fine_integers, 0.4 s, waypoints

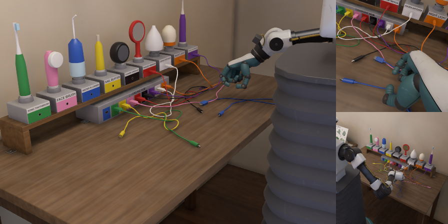R 380 -382 60, 8 40 -91, 98 -20 0, 13, tips 17 27 106, 18 66 108, 6 44 74, -10 41 66, -21 39 60. Base. Camera -22 953 533, 41 -83 -38, -90 -44 -1
37972,-38163,6035,-22007,-17921,-4726,1344,1745,2662,10634,1753,6645,10786,644,4367,7433,-1010,4062,6561,-2126,3897,5966,0,0,0

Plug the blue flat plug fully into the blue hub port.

44825,-37426,5373,-22143,-17365,-5177,1581,1661,2572,10638,1669,6821,10785,644,4364,7358,-1014,4069,6557,-2092,3889,5972,-1,-4,0
